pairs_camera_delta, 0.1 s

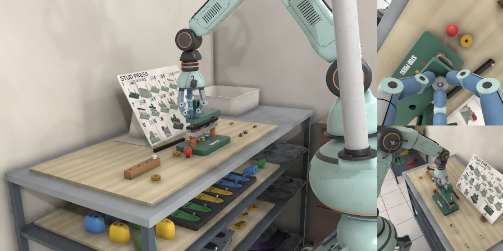R 11 -41 1321, 4 97 23, -92 -6 40, 17, tips 0 -16 146, 15 9 146, -14 8 146. Base. Camera 441, -3 -97 -25

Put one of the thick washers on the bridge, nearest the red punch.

position x=+0 y=+1 z=+0 rotation rx=-0.1 ry=+0.0 rz=+0.0 grip=-15 thumb thumb_x=+0 thumb_y=-1 thumb_z=+0 index index_x=-1 index_y=+0 index_z=+0 middle middle_x=+1 middle_y=+0 middle_z=+0
